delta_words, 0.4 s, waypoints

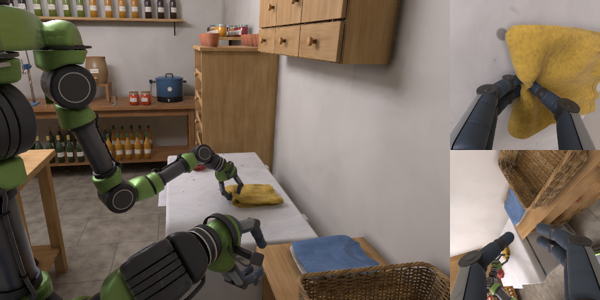R 63 384 508, 57 63 52, -31 76 -57, 34, tips 0 -26 146, 12 25 146, -12 25 147. L 43 614 1209, 30 95 7, 93 -31 21, 4, tips 0 13 147, 12 -7 148, -12 -9 148. Base. Camera 1484, 0 32 95, 100 -1 0

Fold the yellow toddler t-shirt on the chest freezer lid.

R away 1 open 1t500500500i500499500m500500500 L right 2 up 17 tipaway 1 tipright 4 close 4t500468481i500525486m500524486 B500500500
